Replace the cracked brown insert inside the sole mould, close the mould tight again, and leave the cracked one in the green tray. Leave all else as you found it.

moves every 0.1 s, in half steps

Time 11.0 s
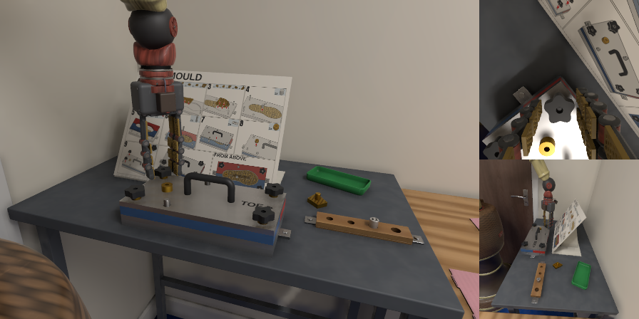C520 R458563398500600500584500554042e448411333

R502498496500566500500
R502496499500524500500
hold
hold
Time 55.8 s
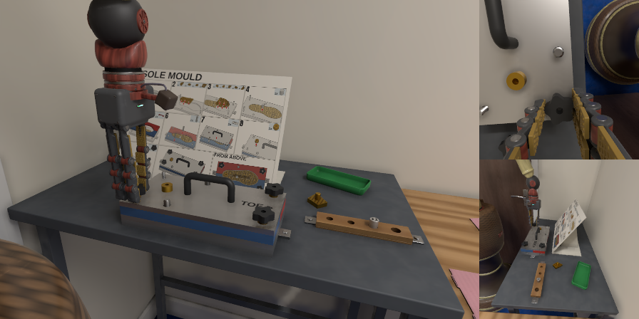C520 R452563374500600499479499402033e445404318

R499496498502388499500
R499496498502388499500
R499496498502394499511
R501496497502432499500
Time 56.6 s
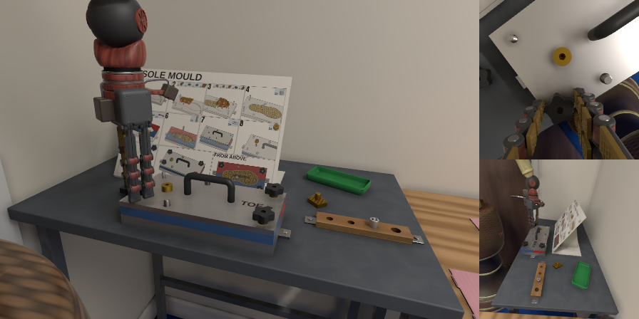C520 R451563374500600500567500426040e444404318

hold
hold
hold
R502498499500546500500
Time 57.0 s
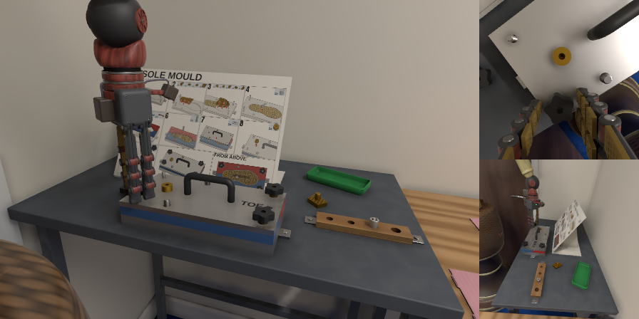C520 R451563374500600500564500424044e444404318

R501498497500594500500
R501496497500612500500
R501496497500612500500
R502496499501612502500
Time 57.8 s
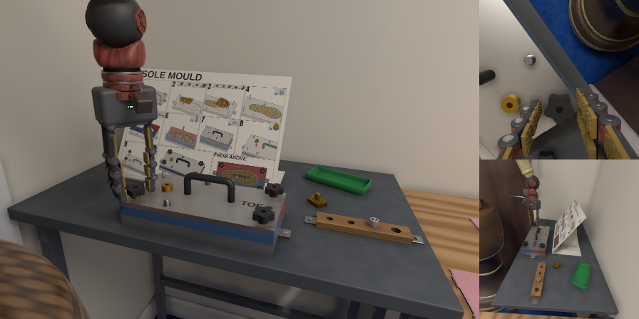C520 R451563374501600500418500443044e444404318

R501496497501610502500
R502496499501612502500
R502498496501612502500
R503496498500612500500
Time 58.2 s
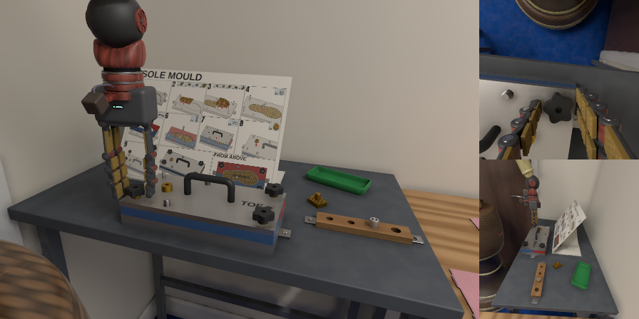C520 R451563374500600500401500512044e444404318

R501496497498612501500
R501496497501612502500
R501498497501612502500
R501498497501612502500
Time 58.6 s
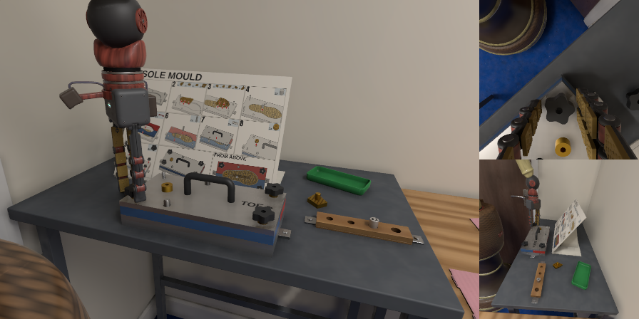C520 R451563374500600500443500582044e444404318

R502496499500612500500
R501496497500612500500
R501498497501612502500
R501498497501612502500
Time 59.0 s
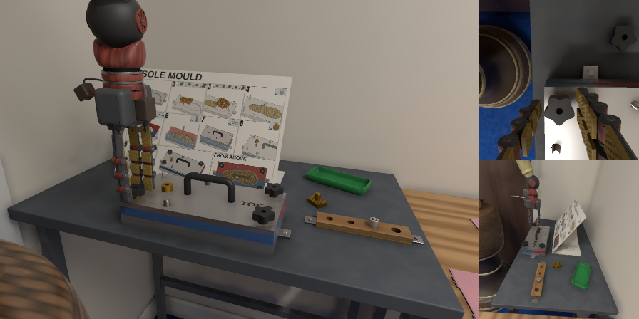C520 R451563374500600500533500594044e444404318

R502496499501612502479
R502496499500612500500
R502498499500604500500
R502498499500564500500
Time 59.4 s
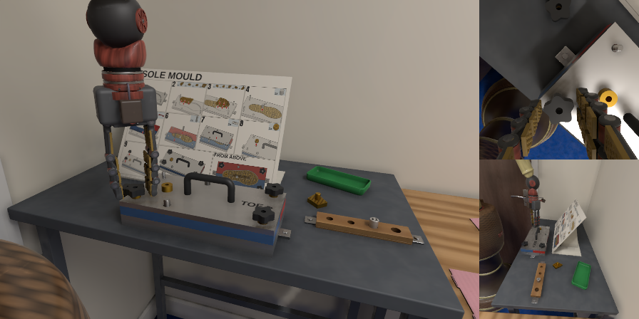C520 R451563374500600500587500550044e444404318

R501496497501524502500
hold
hold
hold
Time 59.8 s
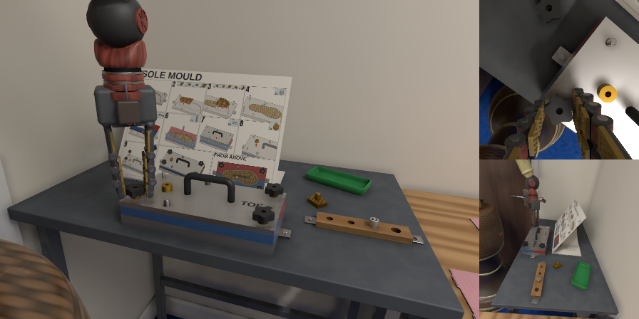C520 R451563374500600500591500541034e445404318

hold
R502496496500452500500
R502496496499406498500
R502496496499390498500
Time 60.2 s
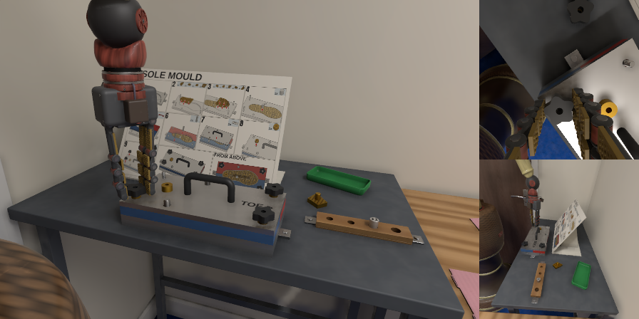C520 R451563374500600500565500576033e445404318

R502496496500388500500
R503496498500388500500
R503496498502388499500
R503496498502388499500
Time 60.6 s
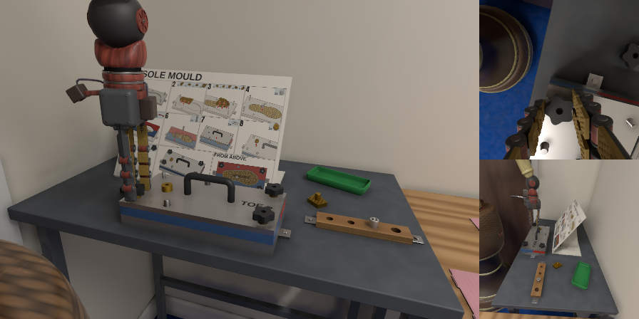C520 R451563374499600500487500599033e445404318

R502496499502388499500
R502496499502388499500
R502496499502388499500
R503496501502388499500
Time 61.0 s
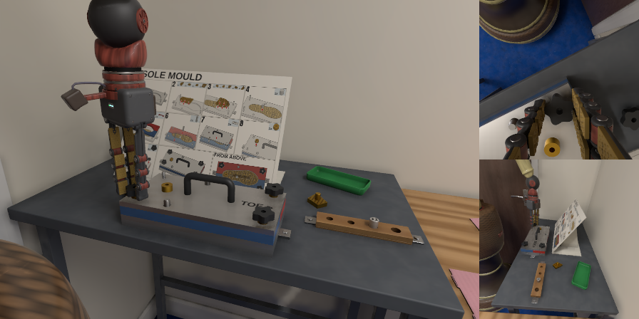C520 R451563373500600499418500557033e445404318

R503496501502388499500
R501496502502388499500
R500496500502388499500
R500496500502388499500
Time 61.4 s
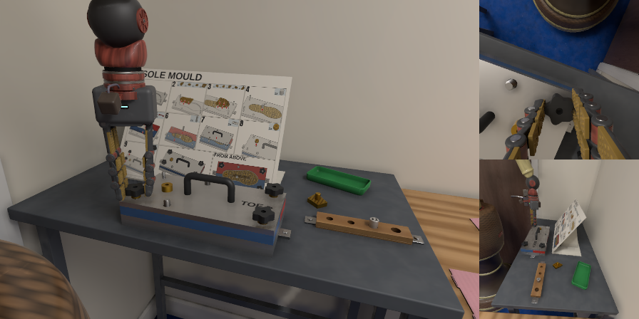C520 R452563373500600499403500477033e445404318

R500496500502388499500
R500496500502388499500
R500496500502388499500
R500496500502388499500
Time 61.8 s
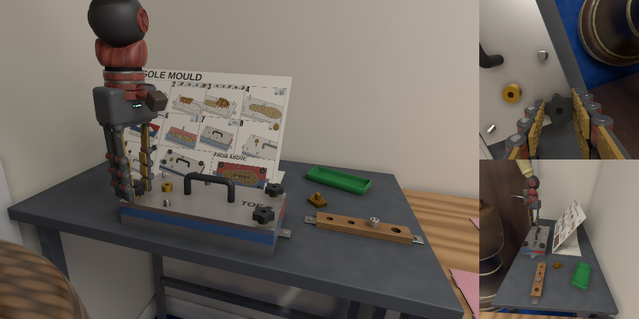C520 R452563374500600499452499412033e445404318

R499496498502388499500
R499496498502388499500
R499496498502388499500
R499496498502388499500
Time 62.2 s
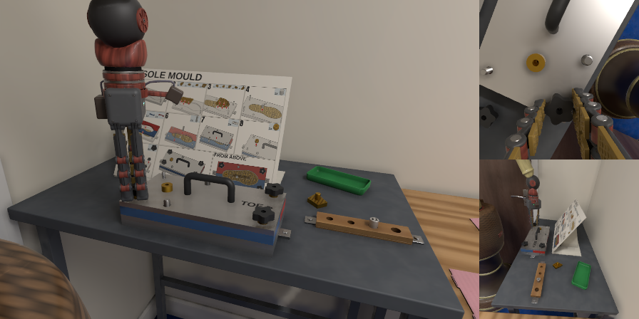C520 R452563374500600500533499406033e444404318

R499496498502396499511
R498496497500432500500
R498496497501470502500
R501496497
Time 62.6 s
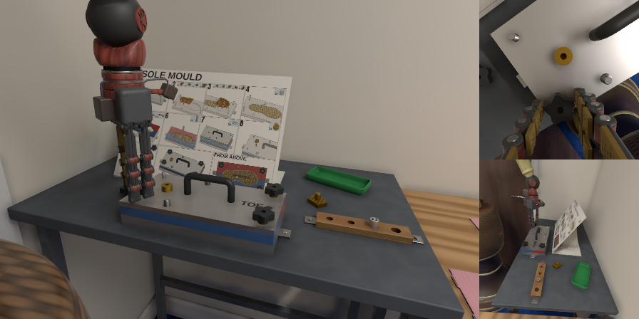C520 R451562374500600500569500428042e444404318

hold
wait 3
R501498497
hold
hold
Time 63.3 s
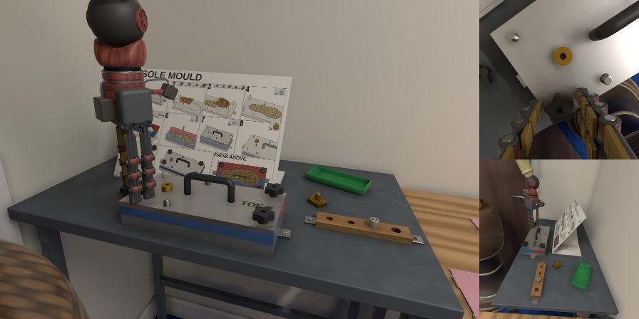C520 R451563374500600500569500427045e445404317

hold
R502496499500546500500
R502496499500592500500
R501496497500610500500
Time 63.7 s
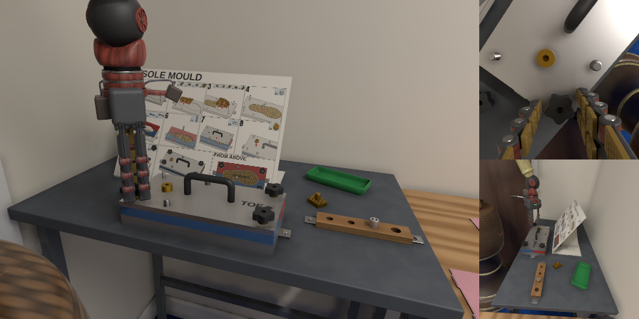C520 R451562374500600500541500409045e444404317

R501498497500612500500
R501498497500612500500
R503498498501612502500
R503496498501612502500
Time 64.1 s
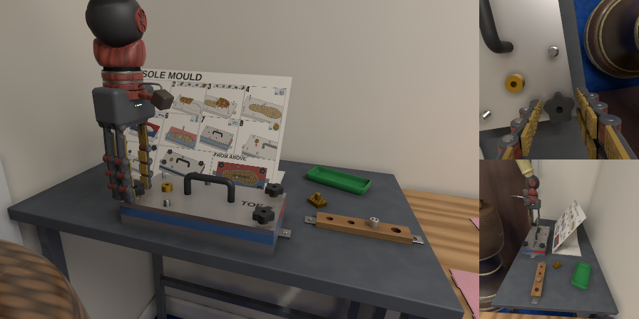C520 R452563374500600500451500413045e444404318

R502496496500612500500
R501496497500612500500
R501498497500612500500
R502498499501612502500
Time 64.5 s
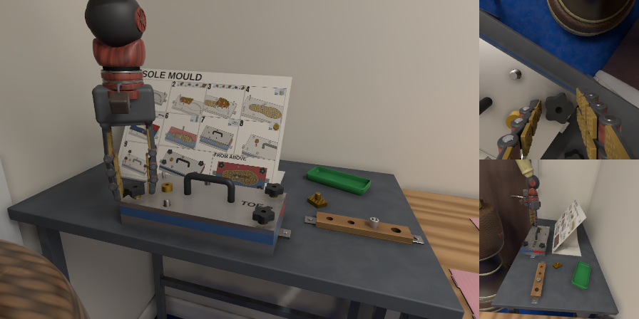C520 R451562374501600500405501468045e444404317

R502496499501612502500
R501496497501612502500
R501496497500612500500
R502498496498612501500
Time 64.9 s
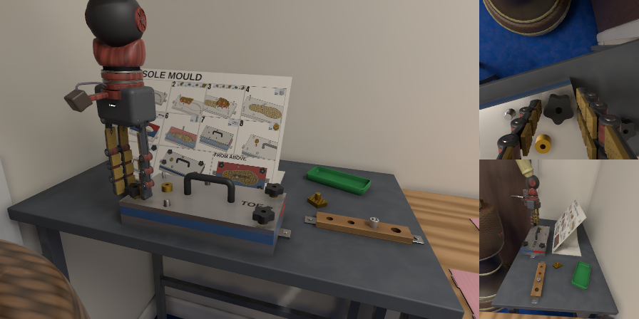C520 R451562374500600500419501558045e444404317

R502498499501612502500
R501498497501612502500
R501496497501612502500
R501496497500612500500
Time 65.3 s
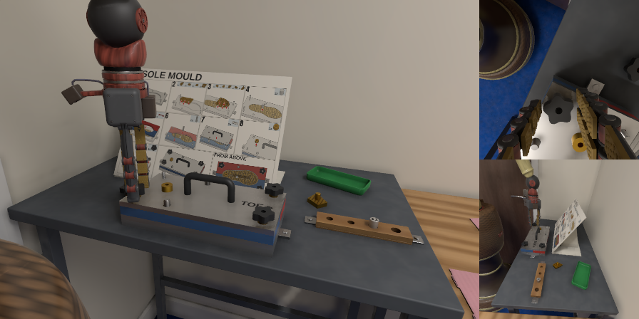C520 R451562374500600500489500599045e444404317

R501496497500612500500
R502498499501612502500
R502498499501612502479
R501496497501612502500
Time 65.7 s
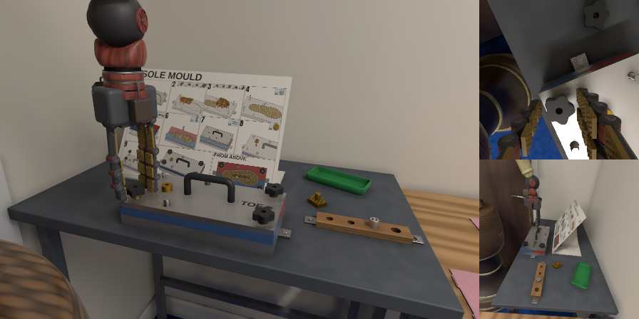C520 R451563374500600500567500574045e445404317

R501496497500604500500
R501496497500564500500
R502498499500522500500
hold
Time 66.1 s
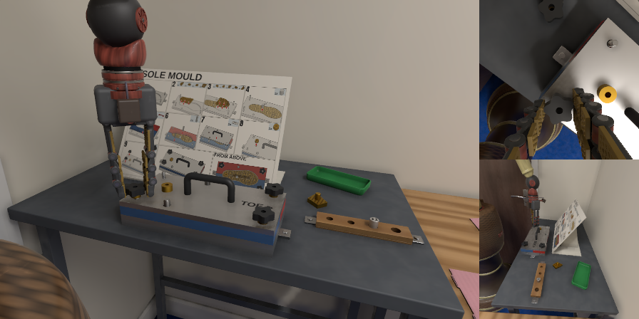C520 R451562374500600500590500543035e444404317

hold
hold
hold
R501498497500454500500
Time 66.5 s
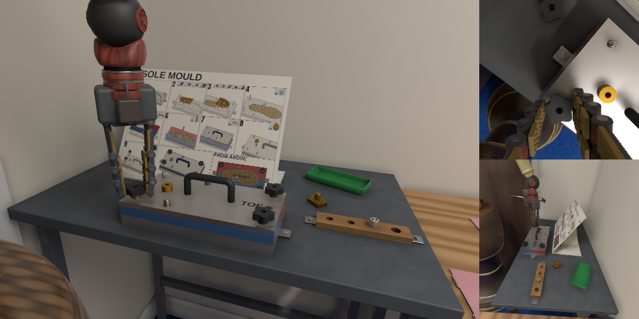C520 R451562374500600500588500547033e444404317

R501496497500408500500
R501496497500390500500
R501496497500388500500
R502496499500388500500
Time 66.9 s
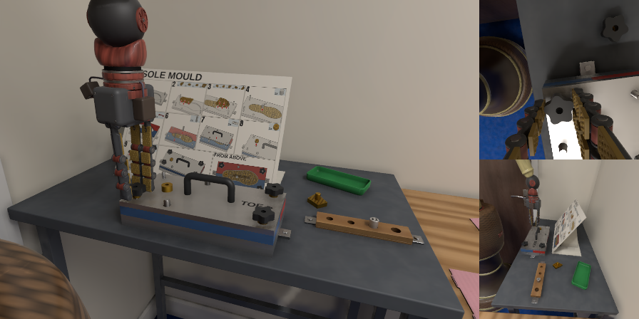C520 R451562374500600500526500596033e444404317

R502496499502388499500
R502496499502388499500
R502496499500388500500
R502496499500388500500
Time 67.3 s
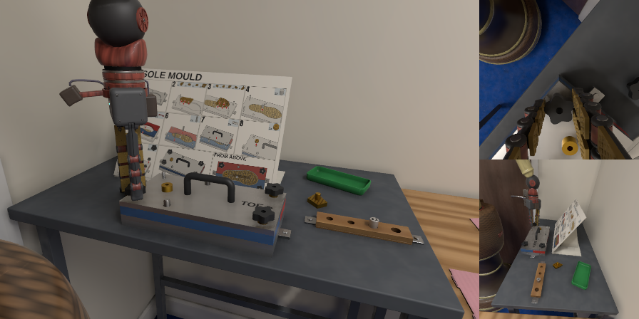C520 R451562374499600499446500584033e445404317

R502496499502388499500
R502494499502388499500
R502494499502388499500
R500494500502388499500
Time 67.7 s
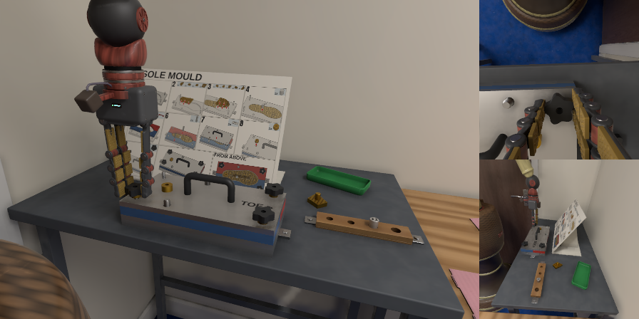C520 R452562374500600499401500516033e445404317

R500494500502388499500
R500494500500388500500
R500494500502388499500
R500494500502388499500
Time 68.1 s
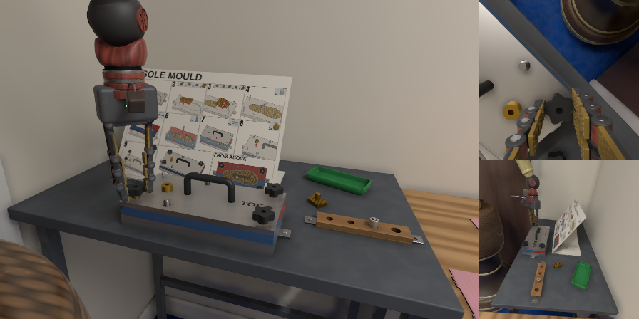C520 R452562374500600500422500438033e444404317

R500494500502388499500
R499494498502388499500
R499494498502388499500
R499494498502388499500
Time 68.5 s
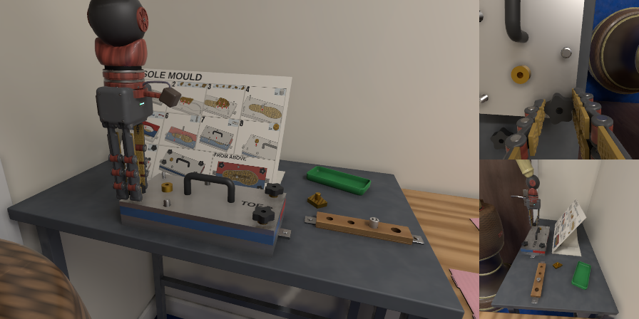C520 R452562374500600499483499401033e444404317

R499492498502388499500
R499492498502388499500
R499492498502388499500
R499492498502388499500
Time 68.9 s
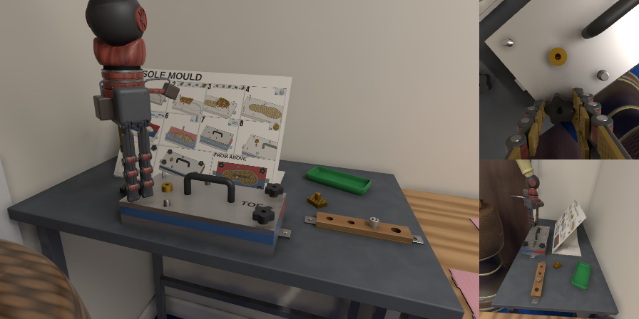C520 R452562374501600500570499429033e444404317

R501492497500394500500
R501492497500434500500
R501496497501476502500
hold
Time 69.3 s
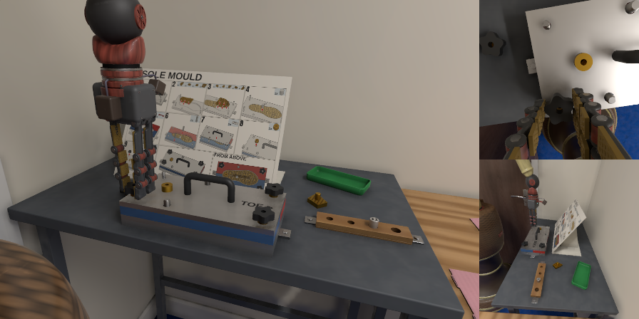C520 R451562374500600500592500462033e444403317

hold
R501482497500502500500
R501470497500508500500
R498470497500532500500
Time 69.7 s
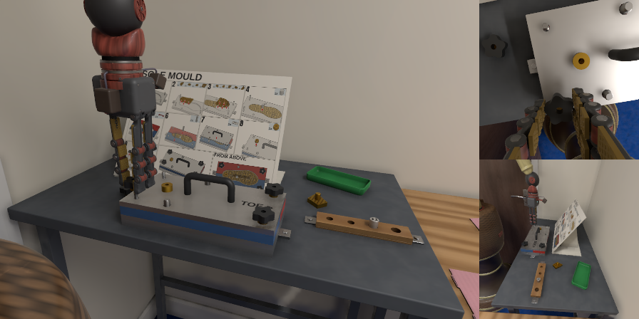C520 R451558374500600501590500457033e444402314

R492480498500556500500
R483486504500580500500
R473490506498598501500
R466496507499604503500
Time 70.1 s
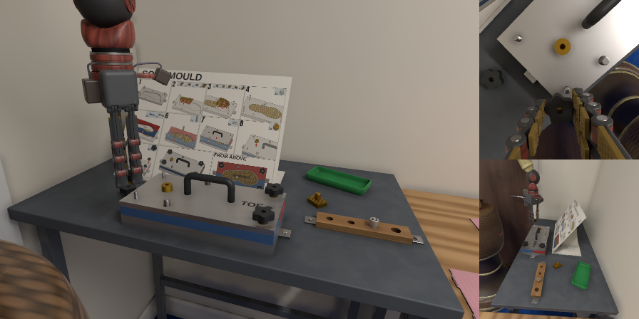C520 R447556375501600500547499412033e442401313

R464502508501606502500
R464506508501606502500
R464508508501606502500
R466512507501606502500
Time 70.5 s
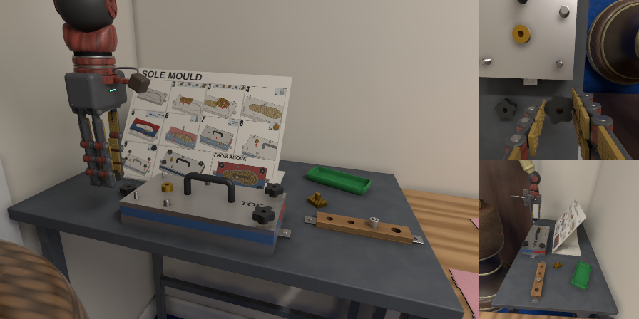C520 R438558377501600500470500404033e439402316

R469518504501606502500
R475524503501606502500
R482528502501606502500
R491534501499606503500
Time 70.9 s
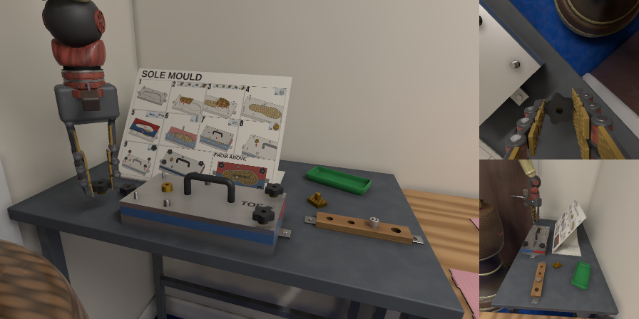C520 R434563378501600500416501445033e436405320

R497536499499606503500
R501534497501600502500
R501530497502592499500
R499524496500574500500
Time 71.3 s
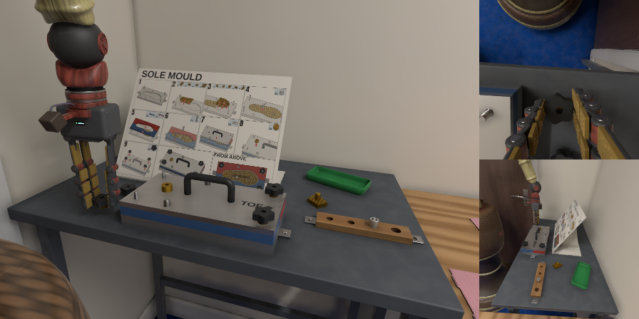C520 R433572378500600499403501524033e435410326

R501520497501554502500
R502516499501530502500
R502516499
R502508499
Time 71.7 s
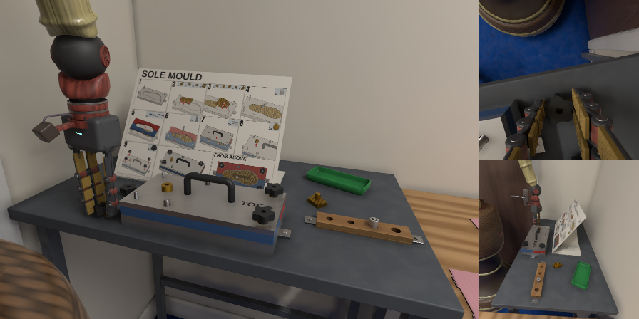C520 R433576378500600499409500542033e435413329

R501502497502500499511
hold
hold
hold
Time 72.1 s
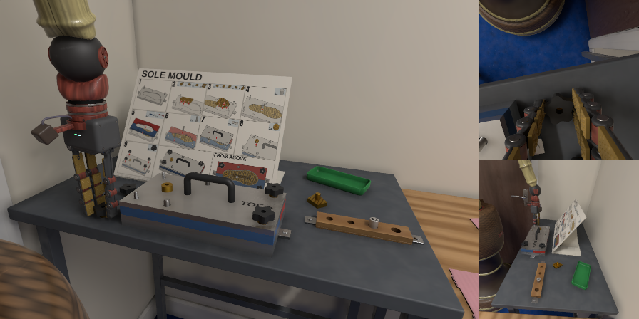C520 R433577378500600500409500542036e435413330

hold
hold
hold
hold
R502476499
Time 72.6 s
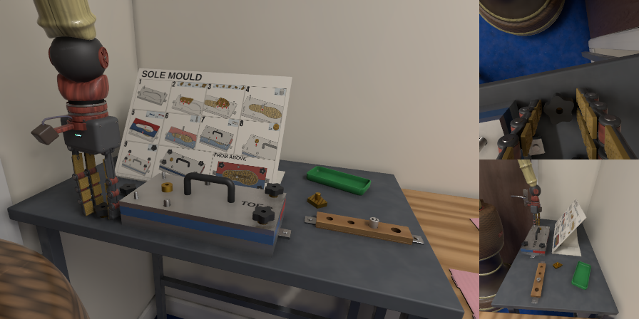C520 R433577378500600500409500542044e435413330

R503458498500502500500
R502452496500512500500
R504456495498526501500
R514446495498550501500
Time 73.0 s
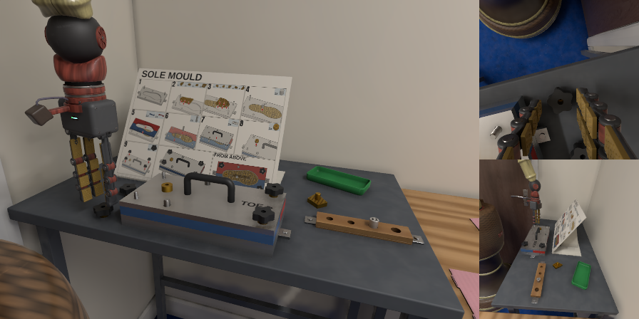C520 R433569378500600500412500547045e436408324

R530438491500570500500
R558442482500584500500
R582450475500592500500
R596458471498598501500
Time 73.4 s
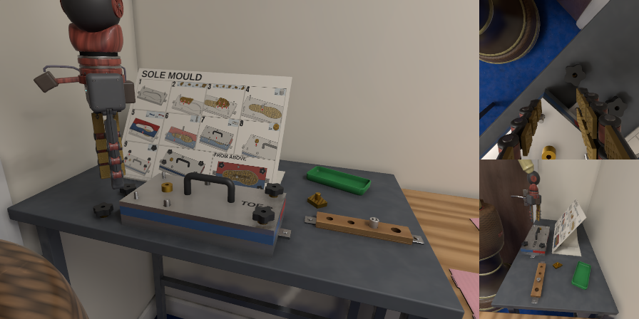C520 R444556375500600500457500590045e441401314

R601464470500602500500
R605470469499604498500
R605476469499604498500
R607484468499602498500
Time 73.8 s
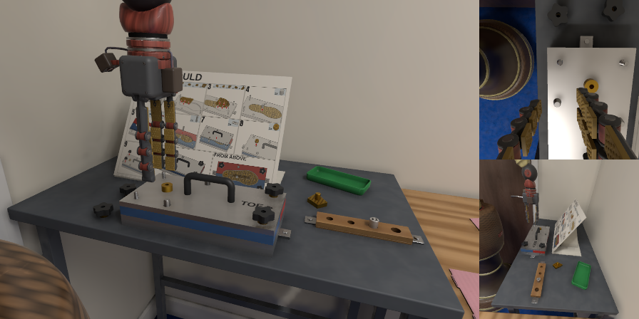C520 R466550369499600501532500595044e449398306

R608492467499602498500
R609496469499602498500
R608498470499602498500
R602506469499600498500
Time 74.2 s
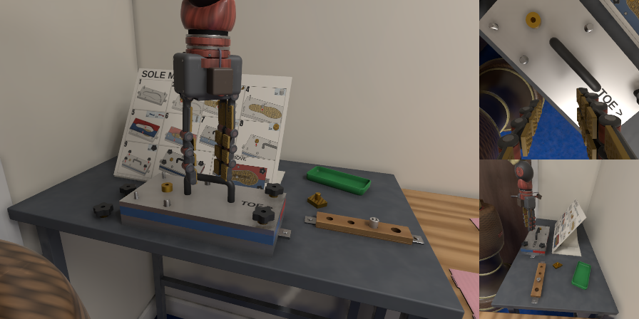C520 R489549363499600501589501546044e458398304

R595514472499594498500
R581520476498580497500
R562520481498564497500
R544516487501546497500
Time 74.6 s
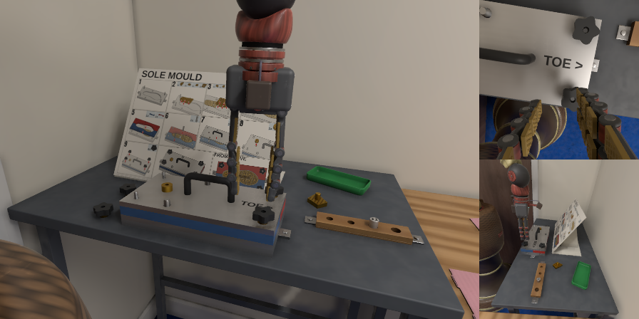C520 R507553358499600500599501487045e467401306

R528510491501530497500
R513504494501514497500
hold
R497498499499500498500
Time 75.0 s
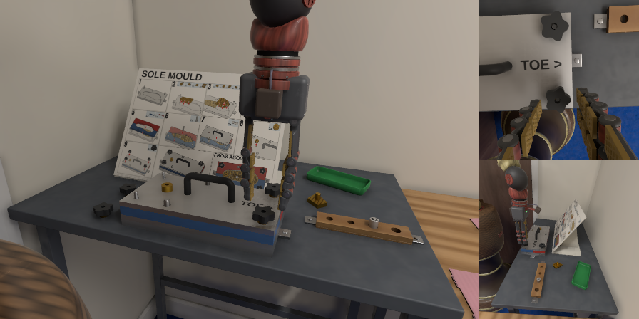C520 R511555357499600501596501473045e470402306

hold
R499498498
hold
hold
R496496498
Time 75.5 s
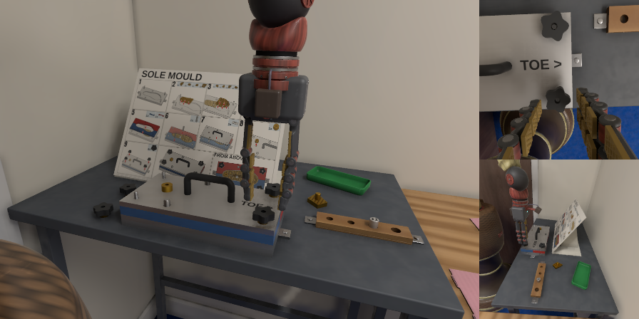C520 R511555357500600500596500473045e470402306

hold
hold
hold
R496514498
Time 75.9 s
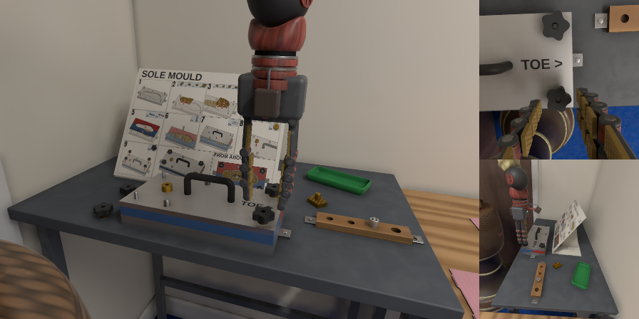C520 R510555357500600500596500473045e469402306

R493530497
R496532498
R499524498502500499479
R499518498
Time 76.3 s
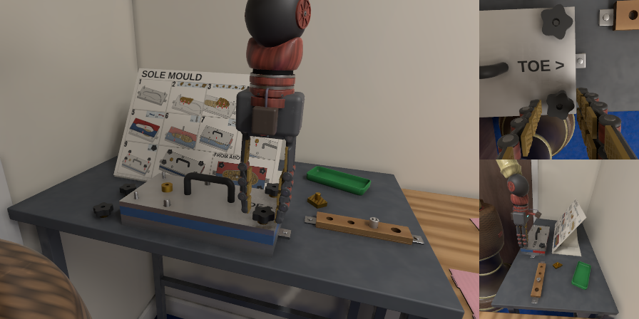C520 R510561357500600500596500473045e472406309

R498512497
hold
hold
R499498498
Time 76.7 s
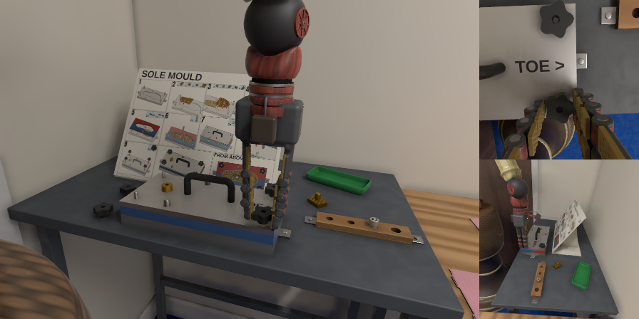C520 R510563357500600500596500473034e473407310

hold
hold
hold
R499498498500452500500
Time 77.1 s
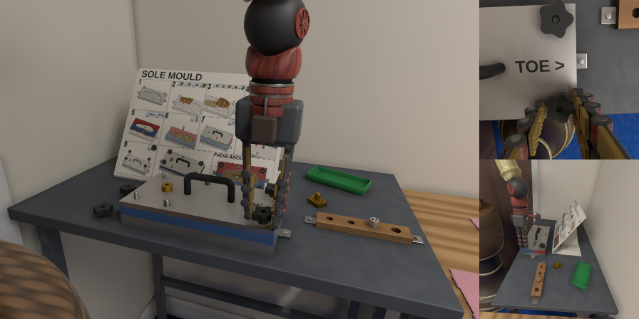C520 R510563357500600501596500473033e473407310

R499498498500406500500
R499498498499388498500
R497498499499388498500
R497498499499388498500
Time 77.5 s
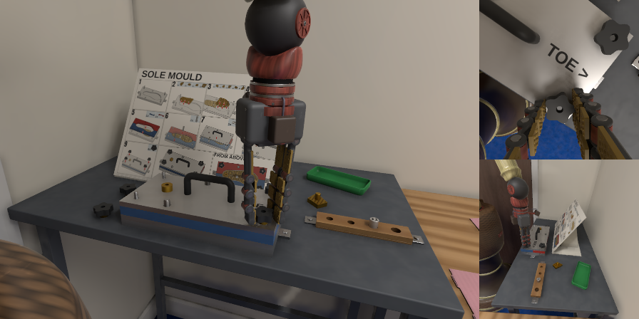C520 R510563357500600500589500546033e473407311

R497498499500388500500
R497498499500388500500
R497498499500388500500
R497498499500388500500
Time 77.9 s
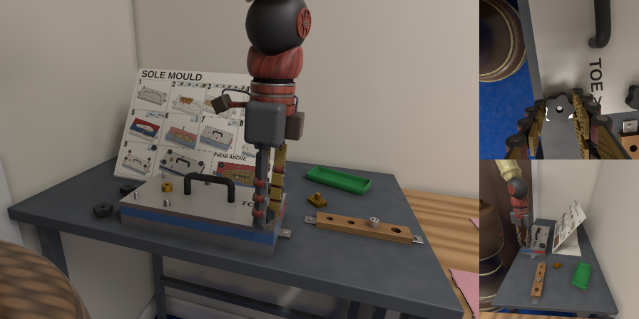C520 R510563357500600500525500597033e473407311

R496498498500388500500
R496498498500388500500
R496498498500388500500
R496498498499388498500
